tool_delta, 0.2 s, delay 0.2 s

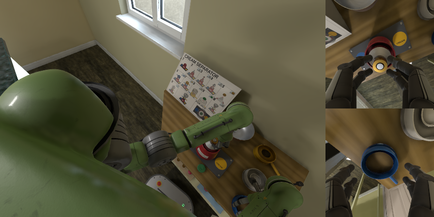R 406 763 -47, 1 97 -24, 100 0 6, 115, tips 18 -66 146, 18 65 147, -18 65 147, -18 -65 147. L 271 651 244, -1 100 0, 20 0 -98, 32, tips 18 24 146, 18 -24 146, -18 -25 147, -18 25 146. Base. Camera 1588, 0 83 56, 100 0 0

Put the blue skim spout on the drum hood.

R500500500t500501500i500500500m500500500r500500500 L500500501500500424468t500488500i500513500m500513500r500488500 B500500500
